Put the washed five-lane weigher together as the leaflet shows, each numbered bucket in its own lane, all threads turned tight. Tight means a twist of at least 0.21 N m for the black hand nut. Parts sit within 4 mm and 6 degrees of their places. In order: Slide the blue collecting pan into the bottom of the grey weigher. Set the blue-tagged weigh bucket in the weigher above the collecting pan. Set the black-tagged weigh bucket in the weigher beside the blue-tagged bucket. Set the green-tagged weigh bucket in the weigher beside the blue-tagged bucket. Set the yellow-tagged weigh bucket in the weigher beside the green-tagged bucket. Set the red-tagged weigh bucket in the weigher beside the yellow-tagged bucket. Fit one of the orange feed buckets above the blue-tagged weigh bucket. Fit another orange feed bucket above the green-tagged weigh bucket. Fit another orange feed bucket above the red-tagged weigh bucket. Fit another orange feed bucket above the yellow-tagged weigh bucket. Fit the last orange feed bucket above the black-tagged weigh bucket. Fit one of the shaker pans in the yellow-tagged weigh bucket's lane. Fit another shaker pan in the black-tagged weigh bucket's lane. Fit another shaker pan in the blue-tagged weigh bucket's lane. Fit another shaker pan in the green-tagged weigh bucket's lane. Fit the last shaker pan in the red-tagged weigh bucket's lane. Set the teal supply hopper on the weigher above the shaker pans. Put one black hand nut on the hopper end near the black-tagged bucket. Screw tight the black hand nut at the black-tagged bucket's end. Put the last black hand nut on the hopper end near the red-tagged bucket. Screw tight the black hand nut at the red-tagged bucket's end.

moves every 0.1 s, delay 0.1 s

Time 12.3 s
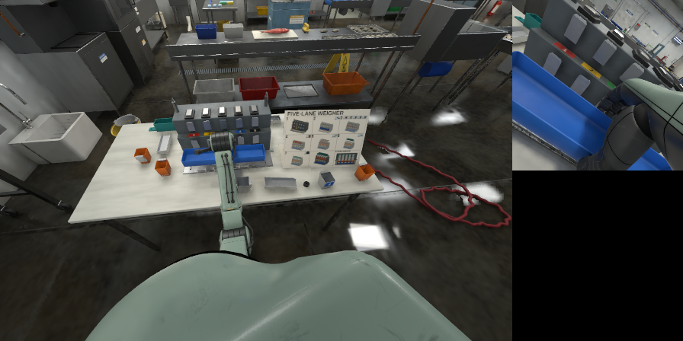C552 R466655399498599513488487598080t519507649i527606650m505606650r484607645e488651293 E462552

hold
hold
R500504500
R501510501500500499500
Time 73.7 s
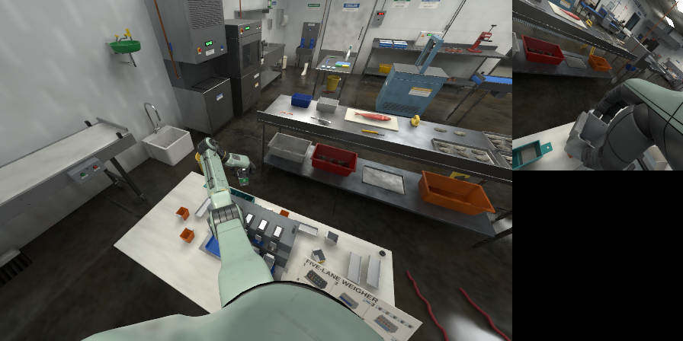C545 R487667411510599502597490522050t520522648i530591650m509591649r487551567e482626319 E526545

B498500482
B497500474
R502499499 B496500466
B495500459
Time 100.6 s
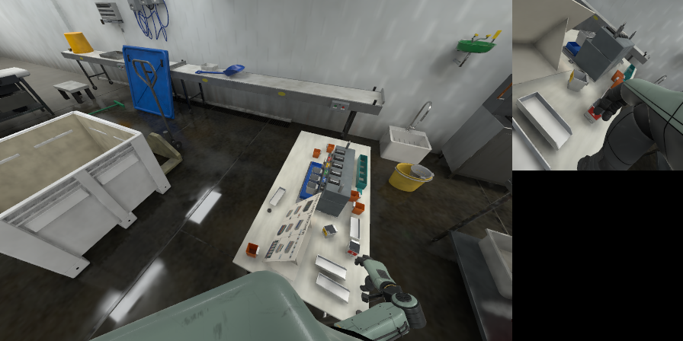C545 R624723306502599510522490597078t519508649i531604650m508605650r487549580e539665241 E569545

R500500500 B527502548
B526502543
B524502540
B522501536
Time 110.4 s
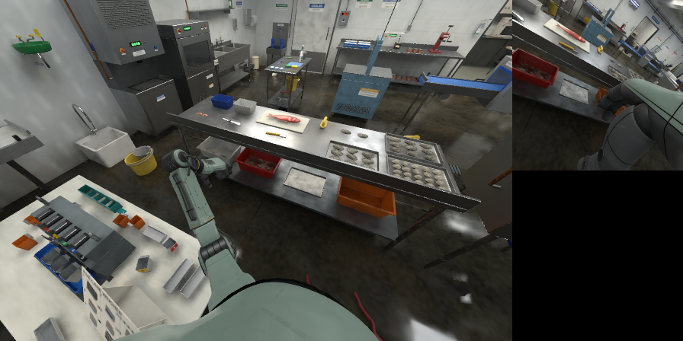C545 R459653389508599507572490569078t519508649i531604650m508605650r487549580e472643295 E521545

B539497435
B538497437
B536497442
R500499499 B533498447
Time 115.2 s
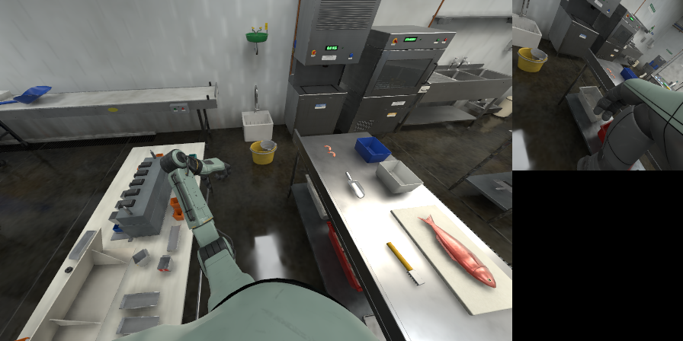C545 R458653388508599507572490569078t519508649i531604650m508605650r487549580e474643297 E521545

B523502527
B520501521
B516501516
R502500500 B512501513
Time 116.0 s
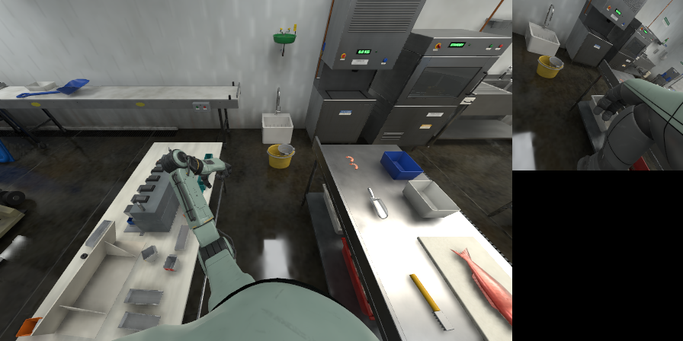C545 R459652389508599507572490569078t519508649i531604650m508605650r487549580e474643298 E521545

B507501506
B511501506
B516501506
B521501507
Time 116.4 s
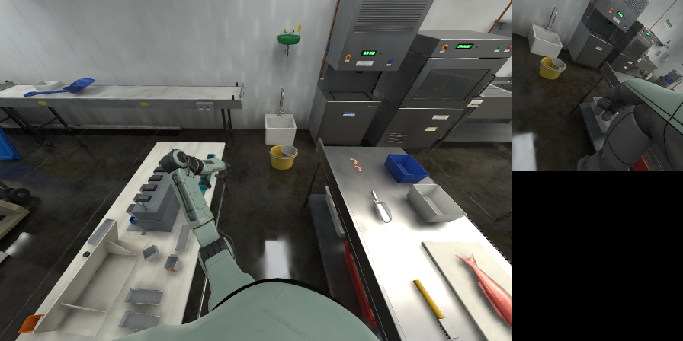C545 R459652389508599507572489569078t519508649i531604650m508605650r487549580e474643299 E521545

B525501506
B529501507
B533500507
B536500508
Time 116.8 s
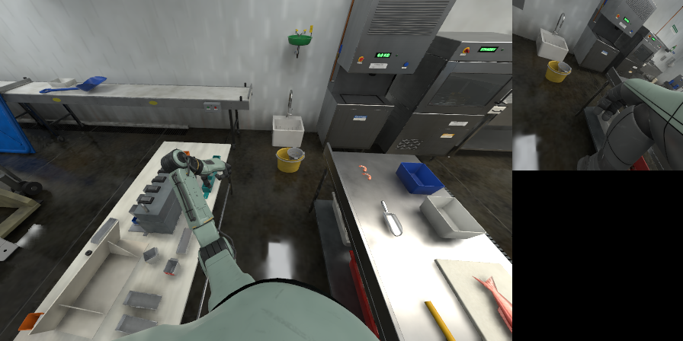C545 R459652389508599507572489569078t519508649i531604650m508605650r487549580e474643297 E521545

B540500512
B544500515
B547500517
B550500520
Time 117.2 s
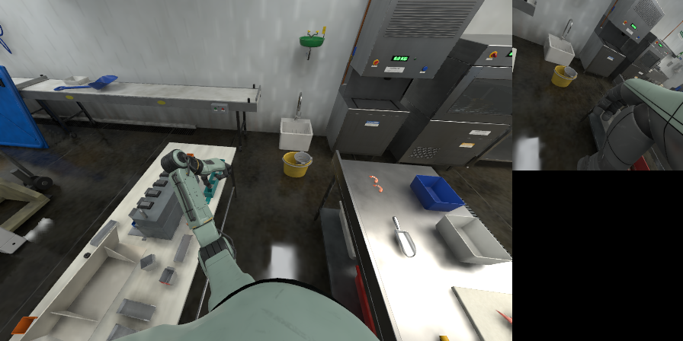C545 R459652389508599507572489569078t519508649i531604650m508605650r487549580e474643296 E521545

B553500522
B556500524
B558500527
B560500529
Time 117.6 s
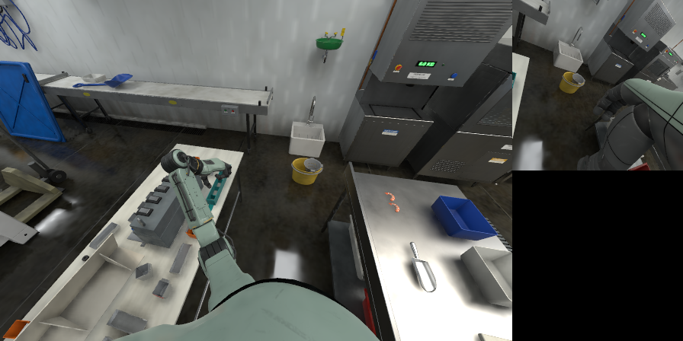C545 R459652389508599507572489569078t519508649i531604650m508605650r487549580e474643296 E521545

R499500500 B561501531
B563501533
R499500500 B564501533
B565501534
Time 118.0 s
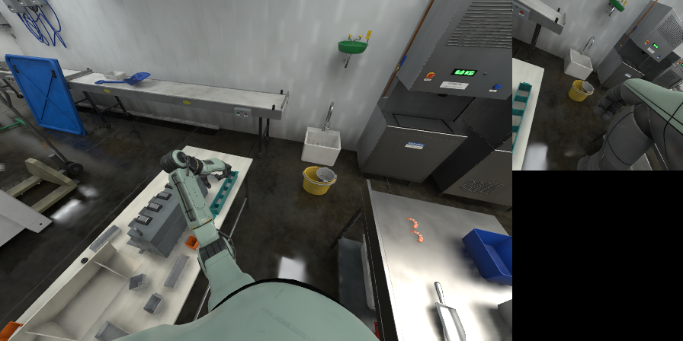C545 R458652389508599507572489569078t519508649i531604650m508605650r487549580e474643295 E521545

B566501536
B567502536
B566502536
B566502534
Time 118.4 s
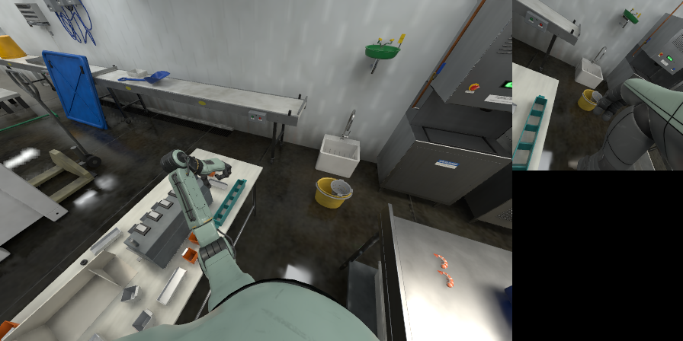C545 R458652389508599507572490569078t519508649i531604650m508605650r487549580e474643295 E521545

B565502533
B565502533
B563502532
B562502532
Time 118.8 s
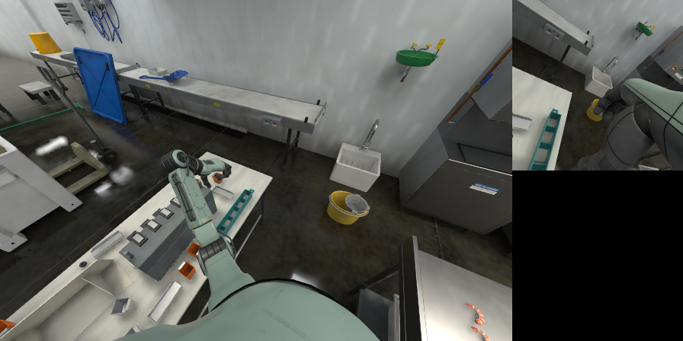C545 R458652389508599507572490569078t519508649i531604650m508605650r487549580e474643295 E521545

B560501530
B558501529
B555501530
B552501529
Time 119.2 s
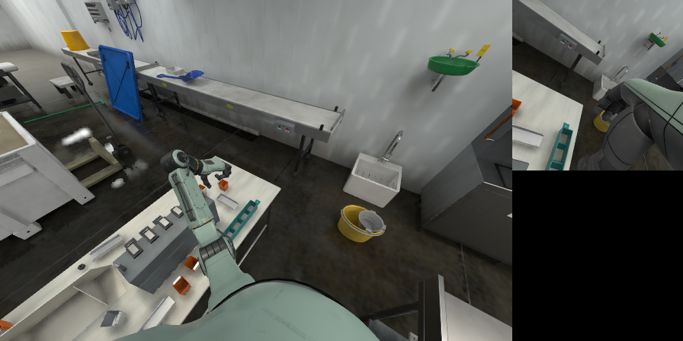C545 R458652389508599507572490569078t519508649i531604650m508605650r487549580e474643296 E521545

B550501526
B547501524
B543501522
B540501521
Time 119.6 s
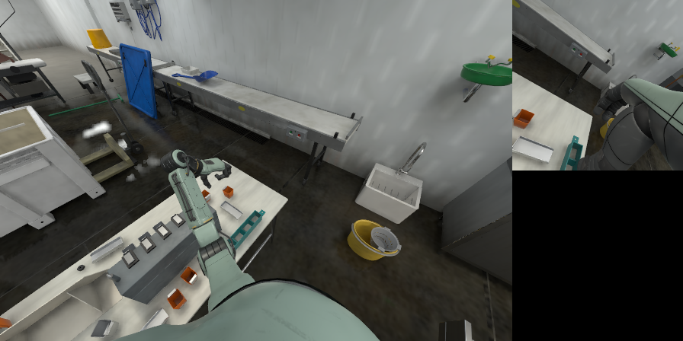C545 R458652388508599507572490569078t519508649i531604650m508605650r487549580e474643296 E521545

B537501519
R501499499 B532501516
B528501513
B524501511
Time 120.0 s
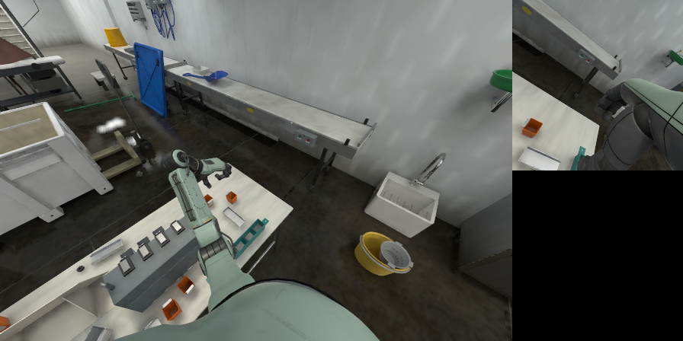C545 R459652388508599507572490569078t519508649i531604650m508605650r487549580e474643296 E521545

B520500509
B516500507
B511500507
B507500505
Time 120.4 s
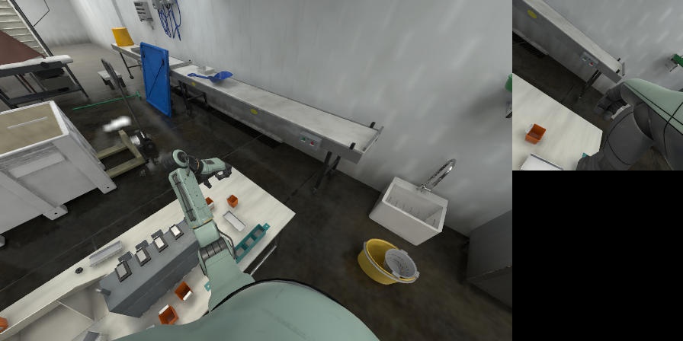C545 R459652388508599507572490569078t519508649i531604650m508605650r487549580e474643297 E521545

hold
hold
hold
R500500500
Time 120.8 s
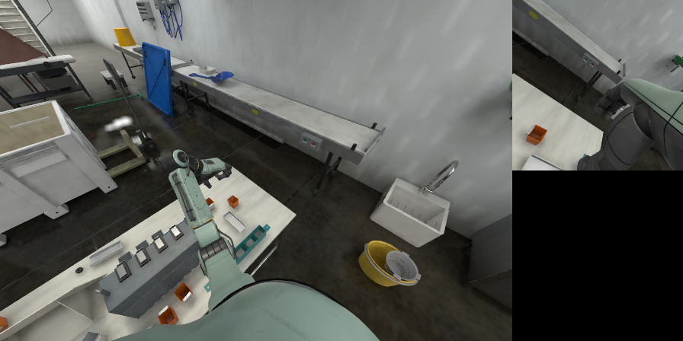C545 R459652389508599507572490569078t519508649i531604650m508605650r487549580e474643298 E521545

hold
hold
hold
hold
E503500
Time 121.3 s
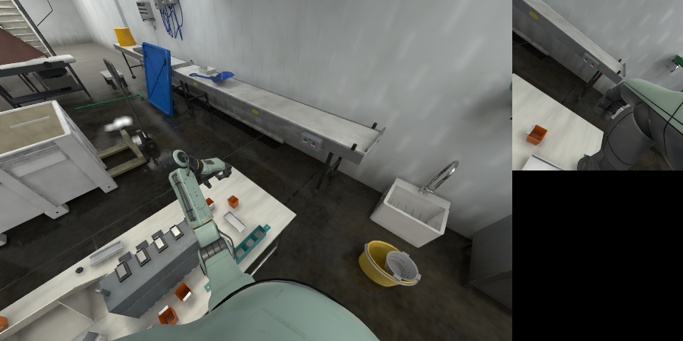C545 R459652389508599507572490569078t519508649i531604650m508605650r487549580e474643298 E521545

E520500
E549500
E583500
E610500
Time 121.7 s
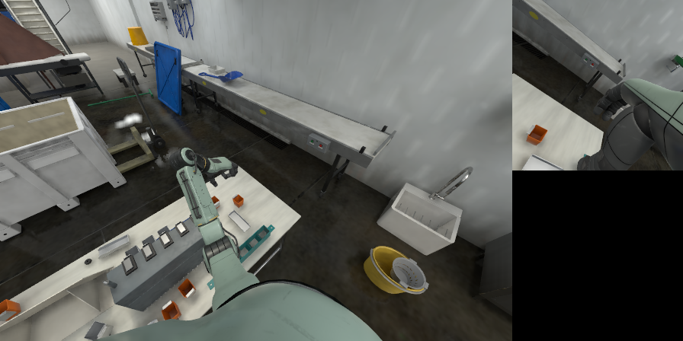C545 R471652392508599506577490563078t519508649i531604650m508605650r487549580e480643300 E525545

E624500
E622500
E605500
E573500
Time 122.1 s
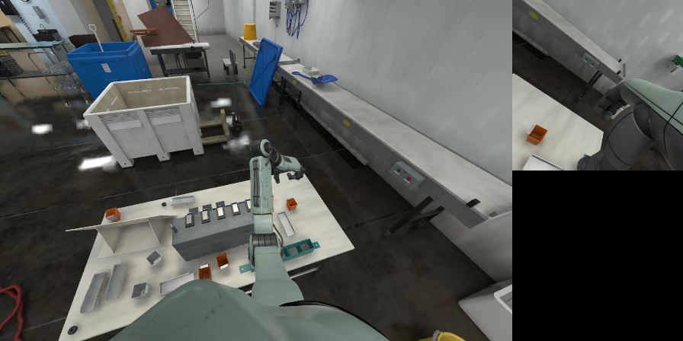C545 R553652388510599502598490518078t519508649i531604650m508605650r487549580e516643304 E554545

hold
hold
hold
hold
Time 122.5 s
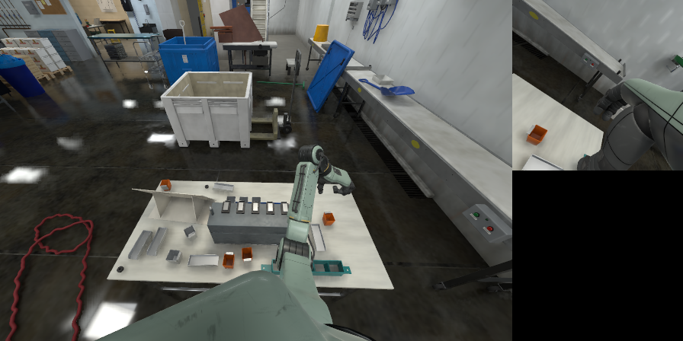C545 R590652372510599499599490494078t519508649i531604650m508605650r487549580e534643299 E568545

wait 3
B500500501
B500500506
B499500513
B499500520
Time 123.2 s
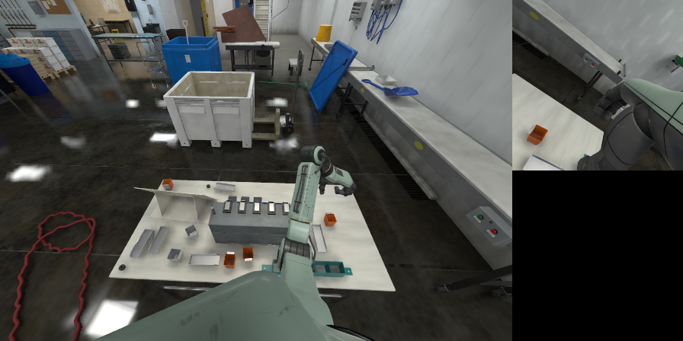C545 R591652371510599499599490493078t519508649i531604650m508605650r487549580e535643299 E569545

B498500526
R499500501 B498500532
B497500538
R499500500 B497500543
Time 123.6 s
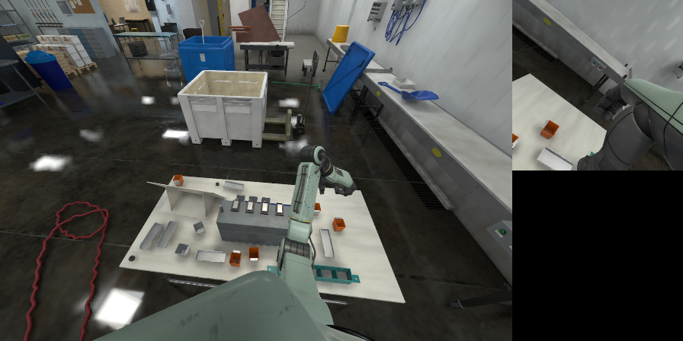C545 R591652371510599499599490493078t519508649i531604650m508605650r487549580e535643299 E569545

B497500548
R499499500 B497500552
B496500557
R499500500 B496500560
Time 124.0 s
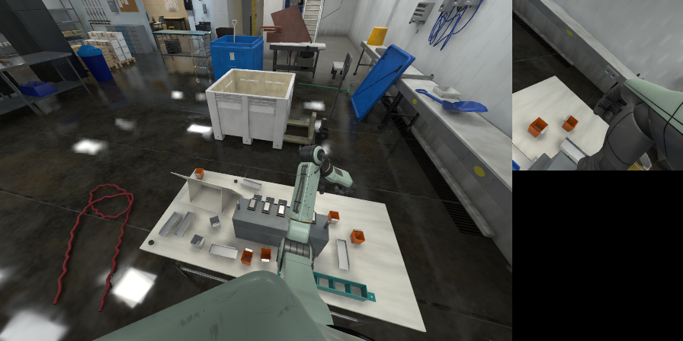C545 R591652371510599499599490493078t519508649i531604650m508605650r487549580e534643299 E569545

B496500563
B496500565
B495500567
B495500568
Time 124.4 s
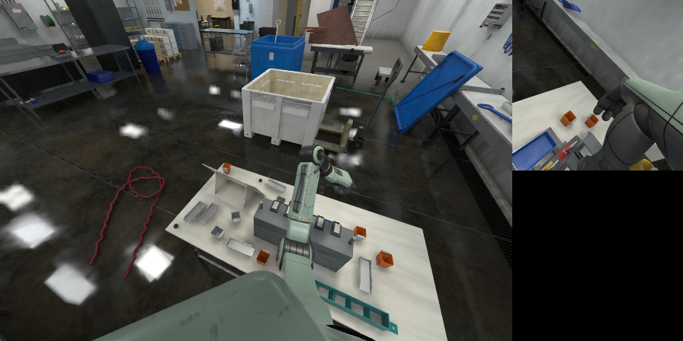C545 R591652371510599499599490493078t519508649i531604650m508605650r487549580e534643299 E569545

B495500569
B496500568
B496500567
B496500565
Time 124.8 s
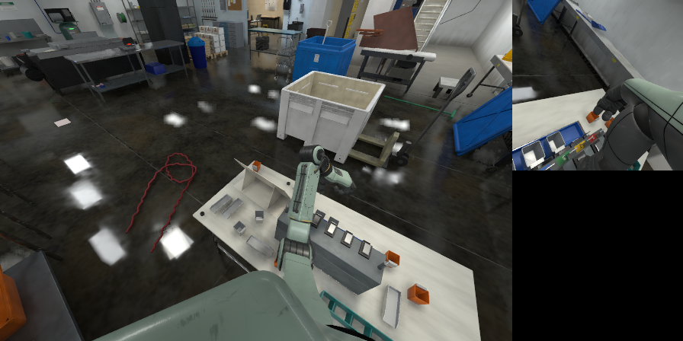C545 R591652371510599499599489493078t519508649i531604650m508605650r487549580e533643300 E569545

B495500563
B496500560
B496500557
B496500553
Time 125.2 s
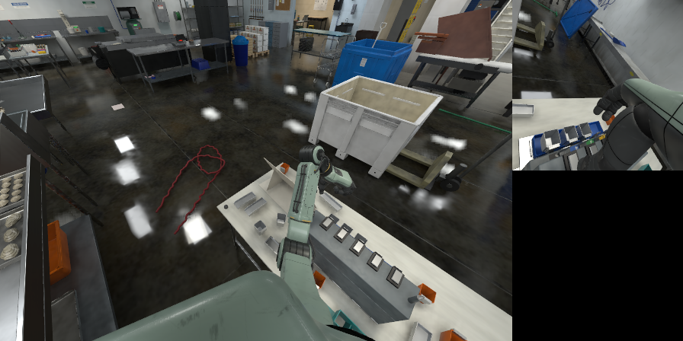C545 R591652371510599499599490493078t519508649i531604650m508605650r487549580e534643299 E569545

B496500548
B497500543
R501500499 B498500538
B498500532
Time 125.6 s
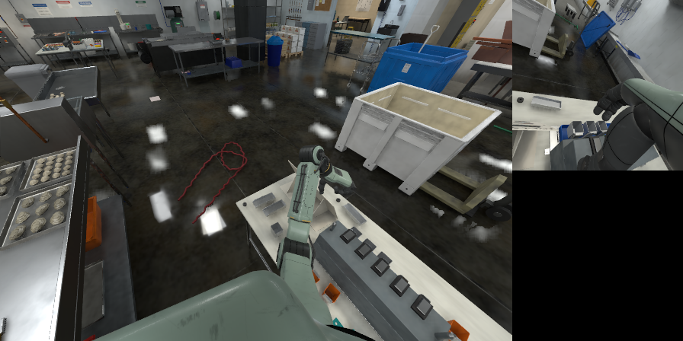C545 R591652371511599499599489493078t519508649i531604650m508605650r487549580e535643299 E569545

B498500526
B498500520
R501499499 B499500513
B500500506
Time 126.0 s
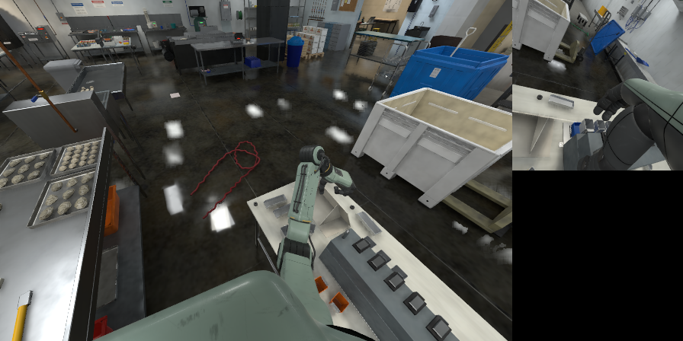C545 R591652371510599499599489493078t519508649i531604650m508605650r487549580e535643299 E569545

B500500507
B500500517
R500500500 B500500528
R498500501 B500500532
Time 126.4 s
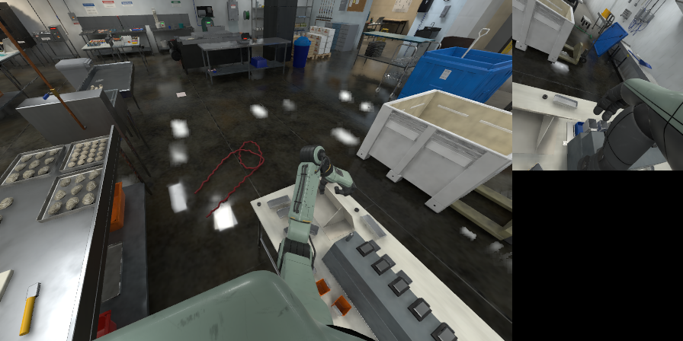C545 R591652371510599499599490493078t519508649i531604650m508605650r487549580e534643299 E569545

B500500525
hold
R502500498
R503500498
